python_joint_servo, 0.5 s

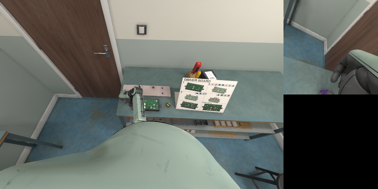R joints -19 14 76 32 -69 -65, 551 279 34, 4 1 -100, 23 97 2, 11, tips 22 35 129, 23 78 130, 8 52 90, -13 49 79. Torso joints 790. Base. Camera 98 16 936, 52 12 -84, 23 -97 0
arm.servo_j([-0.327, 0.246, 1.328, 0.567, -1.211, -1.131])
arm.gripper.move(0.011)
arm.move_thumb(0.022, 0.035, 0.129)
arm.move_index(0.023, 0.078, 0.130)
arm.move_middle(0.008, 0.052, 0.090)
arm.move_ring(-0.013, 0.049, 0.079)
torso.move(0.790)
base.move(0.000, 0.000, 0.000)

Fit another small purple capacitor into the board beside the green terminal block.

arm.servo_j([-0.367, 0.148, 1.455, 0.401, -1.059, -0.579])
arm.move_middle(0.007, 0.053, 0.089)
base.move(0.000, 0.000, 0.001)
